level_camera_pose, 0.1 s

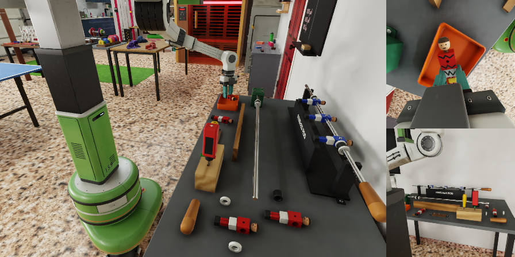R 217 482 1242, 3 100 -7, -91 0 -42, 26. Base. Camera 1366, 0 50 86, 100 0 0
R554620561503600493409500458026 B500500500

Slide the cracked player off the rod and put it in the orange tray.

R554625559503600493409500458020
